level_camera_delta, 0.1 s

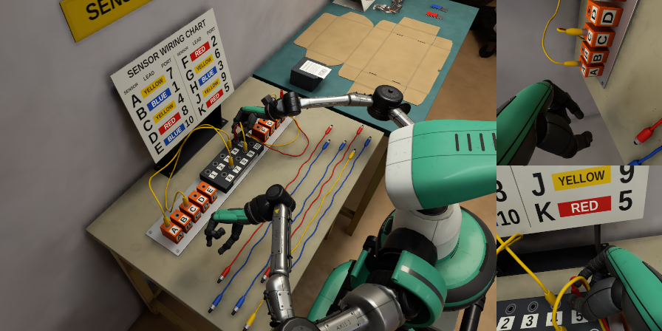R -26 876 854, -55 73 -40, -59 0 81, 4, tips 15 33 124, 16 60 125, 6 43 74, -10 40 66, -22 39 60. L -71 844 409, -41 69 -60, 83 1 -56, 11, tips 16 -29 124, 15 -65 125, 6 -44 74, -10 -40 66, -21 -39 59. Base. Camera 1805, 1 78 63, 100 -2 0

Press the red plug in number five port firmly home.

R500500500500500500496t500505499i500495499m500500500r500500500l500500500 L500500500500500500499t501500500i499500500m500501499r500500500l500500500 B500500500
